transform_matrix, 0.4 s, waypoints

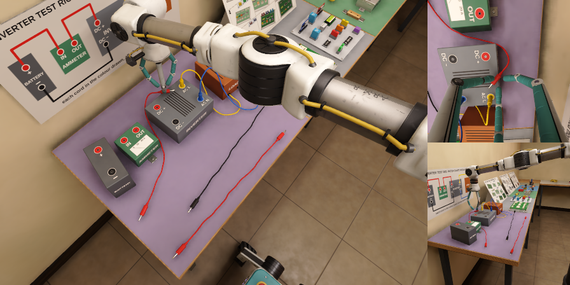R 762 -260 100, 0 0 -100, 83 -56 0, 25, tips 0 -19 199, 16 10 199, -17 9 199. Base. Camera 267 91 819, 28 -37 -88, -76 -65 3
matrix: 0.561 0.828 0.001 0.762 0.828 -0.561 -0.004 -0.260 -0.003 0.004 -1.000 0.100; gripper: 0.025; thumb: 0.000 -0.019 0.199; index: 0.016 0.010 0.199; middle: -0.017 0.009 0.199
base: 0.000 0.000 0.000

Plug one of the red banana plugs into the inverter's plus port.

matrix: 0.537 0.843 0.033 0.759 0.843 -0.537 -0.003 -0.259 0.015 0.029 -0.999 0.084; thumb: 0.000 -0.018 0.199; index: 0.017 0.009 0.200; middle: -0.016 0.009 0.200
